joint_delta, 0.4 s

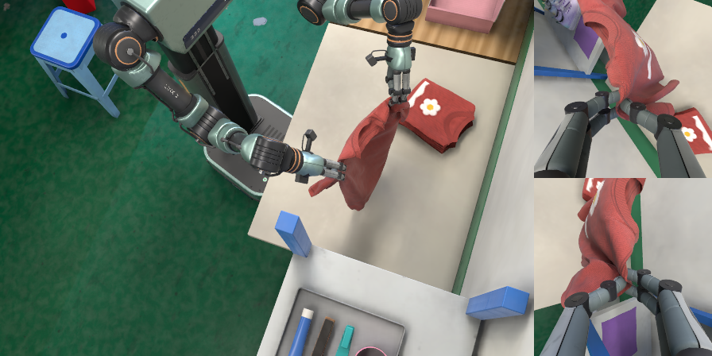R joints 28 -3 105 23 -101 -12, 601 -123 448, 47 43 -78, 76 25 60, 0, tips 0 -4 142, 12 7 144, -12 8 145. L joints 31 2 99 34 -103 -21, 601 126 448, 36 -52 -78, -68 42 -60, 0, tips 0 4 142, 12 -8 145, -12 -6 144. Torso joints 938. Base. Camera 873 -413 1695, -31 13 -94, 76 63 -16

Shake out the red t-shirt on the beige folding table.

R526500495500483503500t500516491i500486494m500485493 L526500495503486508501t500484491i500516493m500513494 B501500500
